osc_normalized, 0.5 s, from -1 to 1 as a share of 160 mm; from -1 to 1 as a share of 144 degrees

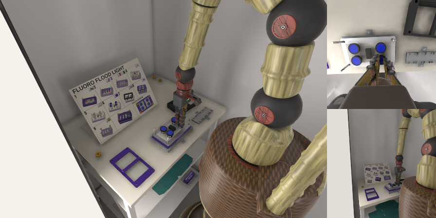R 351 -173 82, 0 0 -100, -33 -94 0, 12. Base. Camera 166 514 775, 29 -70 -66, -93 -38 0

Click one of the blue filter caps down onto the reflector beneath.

[-0.004, 0.006, -0.058, 0.000, 0.000, 0.000, 0.82, 0.000, 0.000, 0.000]
